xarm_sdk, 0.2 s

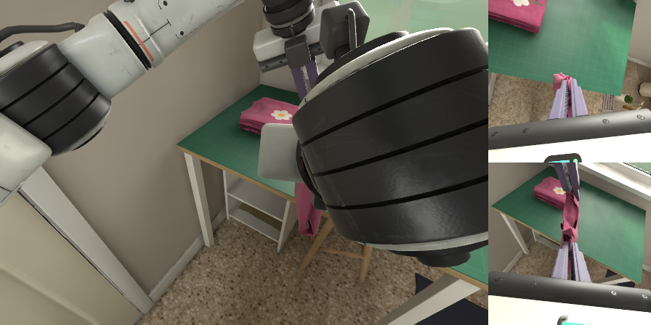R 406 -109 1035, 72 -21 -67, -21 -97 7, 7. L 569 -139 1040, 18 -41 -90, -19 -91 37, 7. Base. Head 0 42. Camera 154 0 1260, 74 0 -67, 0 -100 0
right.set_servo_cartesian([405.9, -109.1, 1035.0, 173.9, -47.9, -7.8])
right.set_gripper_position(45)
left.set_servo_cartesian([568.9, -139.1, 1039.6, 157.4, -14.1, -6.3])
left.set_gripper_position(47)
base.move(0.0, 0.0, 0.0)
head.move(0.1, 42.0)

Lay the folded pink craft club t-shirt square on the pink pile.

right.set_servo_cartesian([405.9, -109.0, 1035.1, 173.9, -47.9, -7.7])
right.set_gripper_position(38)
left.set_servo_cartesian([569.2, -139.2, 1039.6, 157.4, -14.1, -6.3])
left.set_gripper_position(38)
base.move(1.8, 0.2, 1.8)
